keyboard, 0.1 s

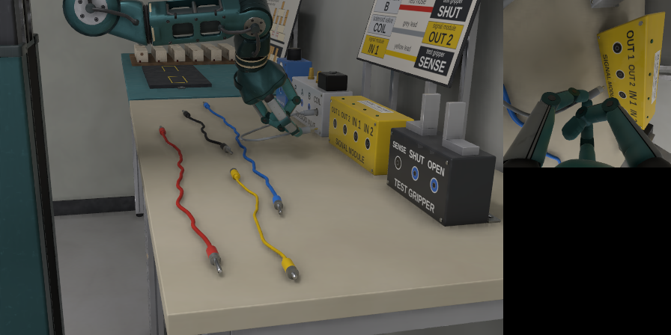R 88 267 1148, 59 79 15, 70 -42 -57, 11, tips 0 -6 147, -19 -11 99, -13 7 151. Base. Camera 1145, 0 29 96, 100 -1 0

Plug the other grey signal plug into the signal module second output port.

> d6 w1 x11
